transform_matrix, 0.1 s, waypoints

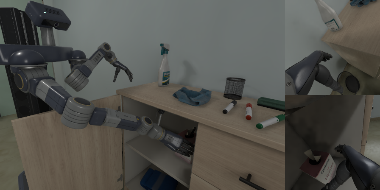R 756 -118 136, 47 64 -61, 78 -63 -5, 96, tips 15 -26 115, 21 119 116, 4 120 117, -12 120 113, -28 117 92. L 389 202 390, 0 0 -100, -94 -34 0, 96, tips 15 12 123, 21 -106 124, 4 -106 125, -13 -107 122, -28 -104 102. Camera 594 -803 590, -6 96 -29, 100 7 2
right matrix: 0.415 0.777 0.474 0.756 0.449 -0.628 0.636 -0.118 0.792 -0.051 -0.609 0.136; gripper: 0.096; thumb: 0.015 -0.026 0.115; index: 0.021 0.119 0.116; middle: 0.004 0.120 0.117; ring: -0.012 0.120 0.113; little: -0.028 0.117 0.092
left matrix: 0.342 -0.940 0.000 0.389 -0.940 -0.342 0.000 0.202 0.000 0.000 -1.000 0.390; gripper: 0.096; thumb: 0.015 0.012 0.123; index: 0.021 -0.106 0.124; middle: 0.004 -0.106 0.125; ring: -0.013 -0.107 0.122; little: -0.028 -0.104 0.102

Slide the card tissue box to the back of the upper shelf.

right matrix: 0.416 0.769 0.486 0.764 0.433 -0.637 0.638 -0.112 0.800 -0.055 -0.598 0.135; middle: 0.004 0.119 0.117; little: -0.028 0.116 0.093
left matrix: 0.341 -0.940 0.000 0.389 -0.940 -0.341 0.000 0.201 0.000 0.000 -1.000 0.389
